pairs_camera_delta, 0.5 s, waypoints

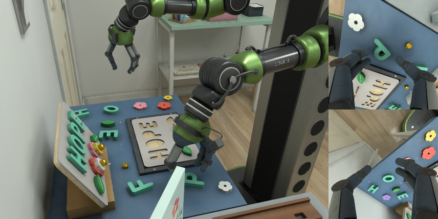R -151 -155 1043, -1 87 50, 93 19 -32, 50, tips 0 -34 145, 12 33 147, -12 33 147. L 59 142 681, -1 87 50, -83 27 -48, 51, tips 0 35 145, 12 -34 146, -12 -34 146. Base. Camera 1268, 0 -87 -50

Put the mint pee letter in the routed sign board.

R: position x=+0 y=+0 z=+0 rotation rx=+0.2 ry=+0.8 rz=+0.0 grip=+1 thumb thumb_x=+0 thumb_y=+0 thumb_z=+0 index index_x=+0 index_y=+0 index_z=+0 middle middle_x=+0 middle_y=+0 middle_z=+0 | L: position x=-1 y=+20 z=+14 rotation rx=+0.0 ry=-0.6 rz=-0.8 grip=+1 thumb thumb_x=+0 thumb_y=+0 thumb_z=+0 index index_x=+0 index_y=+0 index_z=+0 middle middle_x=+0 middle_y=+0 middle_z=+0 | base forward=+0 left=+0 turn_left=+0.0
